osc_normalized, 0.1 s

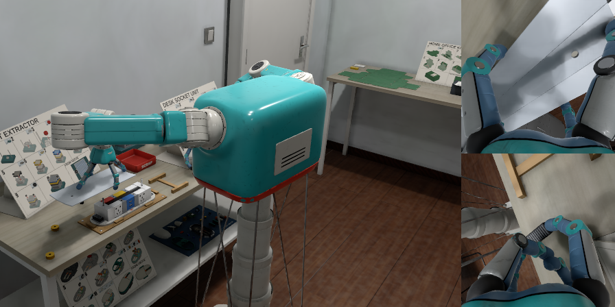R 392 -99 49, -20 48 -85, 36 -77 -52, 0, tips 0 18 98, 21 0 123, 0 19 87, -24 0 123. L 378 346 151, 2 4 -100, 11 -99 -4, 126, tips 0 92 111, 58 0 123, 0 -98 107, -57 0 123. Base. Camera -849 1152 912, 59 -70 -41, -75 -66 4

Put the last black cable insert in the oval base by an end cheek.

[0.009, 0.163, 0.018, 0.020, 0.029, -0.053, 1.00, 0.000, 0.000, 0.000, 0.000, 0.000, 0.000, 0.000, 0.000, 0.000, 0.000, 0.000, 0.000, 0.000, 0.000, 0.000, 0.000, 0.000, 0.000, -1.00, 0.000, 0.000, 0.000, 0.000, 0.000, 0.000, 0.000, 0.000, 0.000, 0.000, 0.000, 0.000, 0.000, 0.000, 0.000]
